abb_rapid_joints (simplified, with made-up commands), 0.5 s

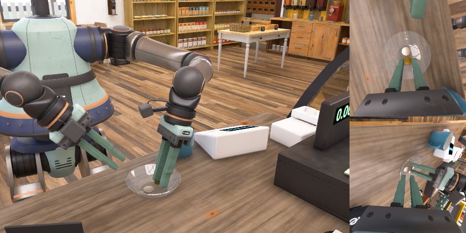R joints 104 24 -110 89 -61 34 -126, 515 49 965, 19 66 -72, -4 74 67, 12. L joints 78 34 -73 77 91 -84 133, 536 144 902, 3 -31 -95, -100 -5 -2, 22. Torso joints 307. Camera 1078 -116 1299, -81 44 -38, 47 88 1
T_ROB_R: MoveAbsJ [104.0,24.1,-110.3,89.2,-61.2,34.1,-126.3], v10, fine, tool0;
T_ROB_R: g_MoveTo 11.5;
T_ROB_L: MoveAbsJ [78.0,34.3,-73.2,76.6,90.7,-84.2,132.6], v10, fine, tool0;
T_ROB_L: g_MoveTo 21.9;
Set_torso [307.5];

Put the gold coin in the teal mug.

T_ROB_R: MoveAbsJ [98.9,12.4,-110.0,78.1,-62.9,32.1,-124.7], v150, fine, tool0;
T_ROB_L: MoveAbsJ [67.8,40.9,-62.9,75.1,104.2,-76.0,119.5], v100, fine, tool0;
T_ROB_L: g_MoveTo 0.0;
